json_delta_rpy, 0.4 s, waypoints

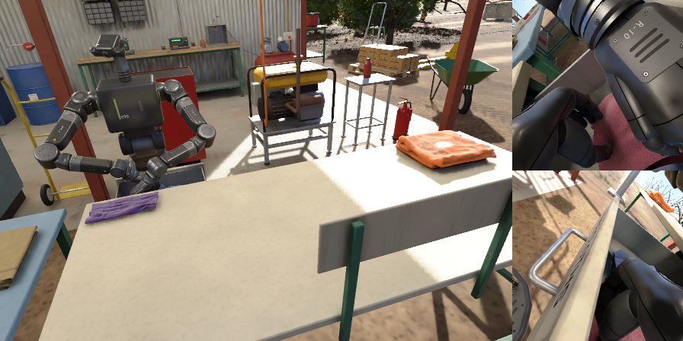R 303 35 678, -5 14 -99, 3 99 14, 0, tips 21 44 80, 18 41 121, 6 44 75, -10 41 66, -23 39 59. L 425 -20 691, 0 -2 -100, 3 100 -2, 39, tips 15 -20 125, 21 -74 125, 4 -74 126, -12 -75 121, -28 -77 109. Base. Camera 1767 213 1516, -85 22 -48, 28 96 -6

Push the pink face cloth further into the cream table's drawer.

{"right": {"position": {"x": 0.4, "y": -6.0, "z": 12.8}, "thumb": {"thumb_x": 0.0, "thumb_y": 0.1, "thumb_z": -0.1}, "index": {"index_x": -1.3, "index_y": 4.7, "index_z": 2.8}, "middle": {"middle_x": 0.0, "middle_y": 0.0, "middle_z": -0.1}, "ring": {"ring_x": 0.0, "ring_y": 0.0, "ring_z": -0.1}, "little": {"little_x": 0.0, "little_y": 0.0, "little_z": -0.1}}, "left": {"position": {"x": -0.1, "y": 0.2, "z": 6.5}, "rotation": {"roll": 0.2, "pitch": 0.2, "yaw": 0.0}, "thumb": {"thumb_x": 1.5, "thumb_y": -0.6, "thumb_z": 0.4}, "index": {"index_x": 0.6, "index_y": -0.9, "index_z": 0.0}, "middle": {"middle_x": -1.0, "middle_y": -1.0, "middle_z": 0.0}, "ring": {"ring_x": 0.0, "ring_y": -0.1, "ring_z": 0.0}, "little": {"little_x": 0.1, "little_y": 0.7, "little_z": 0.0}}}
